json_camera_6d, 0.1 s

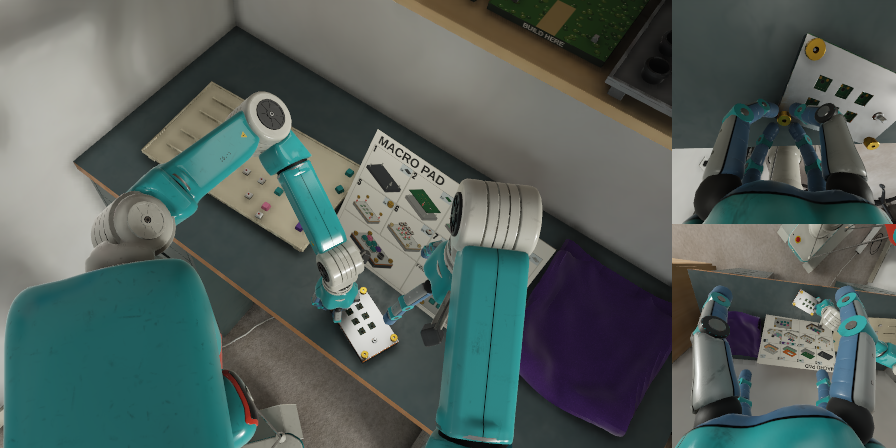R 136 98 736, -4 48 88, -26 -85 46, 126, tips 0 -73 123, 72 0 123, 0 72 123, -72 0 123. L -3 173 1283, -5 47 88, 99 -6 8, 21, tips 0 17 123, 17 0 123, 0 -17 123, -17 0 123. Base. Camera 1245, 4 -48 -88
{"right": {"position": [0.136, 0.098, 0.736], "rotation": [-0.966, 0.205, -0.160, -0.256, -0.852, 0.456], "gripper": 0.126, "thumb": [0.000, -0.073, 0.123], "index": [0.072, 0.000, 0.123], "middle": [0.000, 0.072, 0.123], "ring": [-0.072, 0.000, 0.123]}, "left": {"position": [-0.003, 0.173, 1.283], "rotation": [-0.090, -0.878, 0.470, 0.995, -0.058, 0.084], "gripper": 0.021, "thumb": [0.000, 0.017, 0.123], "index": [0.017, 0.000, 0.123], "middle": [0.000, -0.017, 0.123], "ring": [-0.017, 0.000, 0.123]}, "base": [0.000, 0.000, 0.000]}

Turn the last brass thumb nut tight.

{"right": {"position": [0.136, 0.098, 0.736], "rotation": [-0.966, 0.205, -0.159, -0.256, -0.853, 0.456], "gripper": 0.126, "thumb": [0.000, -0.073, 0.123], "index": [0.072, 0.000, 0.123], "middle": [0.000, 0.072, 0.123], "ring": [-0.072, 0.000, 0.123]}, "left": {"position": [-0.002, 0.174, 1.282], "rotation": [-0.583, -0.726, 0.364, 0.811, -0.497, 0.308], "gripper": 0.021, "thumb": [0.000, 0.017, 0.123], "index": [0.017, 0.000, 0.123], "middle": [0.000, -0.017, 0.123], "ring": [-0.018, 0.000, 0.123]}, "base": [0.000, 0.000, 0.000]}
